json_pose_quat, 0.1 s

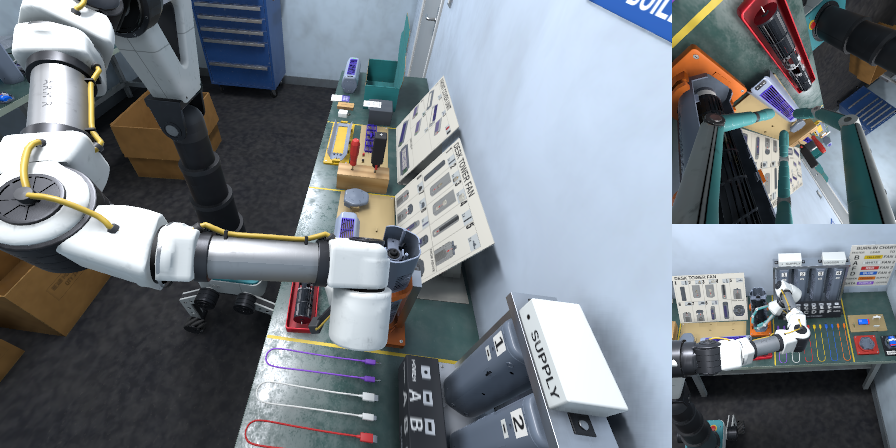R 488 -352 174, -13 69 -71, -37 64 68, 31, tips 0 -22 200, 19 11 200, -19 11 199. Base. Camera 500 -735 754, -5 67 -74, 99 12 4
{"arm": {"position": [0.488, -0.352, 0.174], "rotation": [0.013, -0.199, 0.904, 0.377], "gripper": 0.031, "thumb": [0.000, -0.022, 0.200], "index": [0.019, 0.011, 0.200], "middle": [-0.019, 0.011, 0.199]}, "base": [0.000, 0.000, 0.000]}

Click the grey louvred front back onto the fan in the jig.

{"arm": {"position": [0.489, -0.348, 0.141], "rotation": [0.010, -0.114, 0.898, 0.425], "thumb": [0.000, -0.022, 0.199], "index": [0.019, 0.011, 0.199]}}
